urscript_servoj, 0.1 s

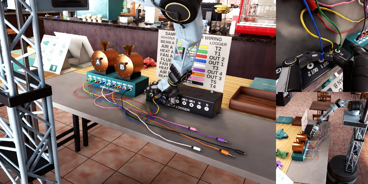R joints 68 103 47 89 -52 21 -102, 659 -138 52, 30 54 -78, -7 83 55, 6, tips 0 -16 159, 30 94 176, 0 13 161, -30 108 170. Torso joints 825. Base. Camera -429 -820 586, 73 58 -36, 62 -78 3
servoj([1.1808, 1.7898, 0.8187, 1.5544, -0.9161, 0.3744, -1.7845])
rq_move(245)
set_thumb([0.000, -0.016, 0.159])
set_index([0.030, 0.094, 0.176])
set_middle([0.000, 0.013, 0.161])
set_ring([-0.030, 0.108, 0.170])
set_torso([0.825])
set_base([0.000, 0.000, 0.0000])

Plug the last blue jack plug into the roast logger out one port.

servoj([1.1820, 1.7896, 0.8186, 1.5552, -0.9161, 0.3715, -1.7851])
rq_move(243)
set_thumb([0.000, -0.018, 0.159])
set_middle([0.000, 0.014, 0.161])
set_ring([-0.030, 0.108, 0.171])
set_base([0.000, 0.000, 0.0007])
